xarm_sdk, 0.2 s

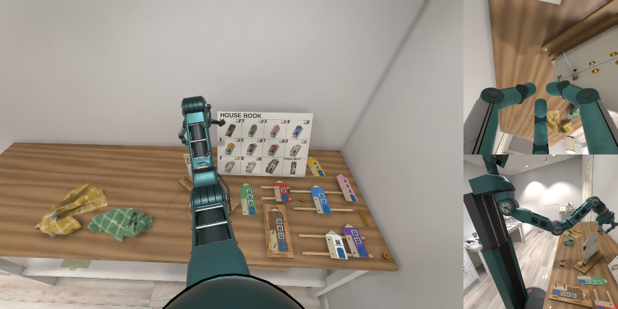R 676 172 228, 10 31 -95, -97 25 -2, 18, tips 0 -17 152, 15 9 152, -15 9 152. Base. Camera 110 3 755, 69 2 -72, 2 -100 0
arm.set_servo_cartesian([675.9, 171.8, 228.0, -178.7, 18.9, -104.2])
arm.set_gripper_position(102)
arm.move_thumb(0.0, -16.8, 152.2)
arm.move_index(15.2, 8.8, 152.5)
arm.move_middle(-14.8, 8.5, 152.1)
base.move(0.0, 0.0, 0.0)

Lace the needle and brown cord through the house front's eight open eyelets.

arm.set_servo_cartesian([673.3, 189.3, 239.7, -168.2, 9.7, -103.0])
arm.move_thumb(0.0, -16.9, 152.2)
arm.move_index(15.1, 8.9, 152.5)
arm.move_middle(-14.9, 8.6, 152.1)
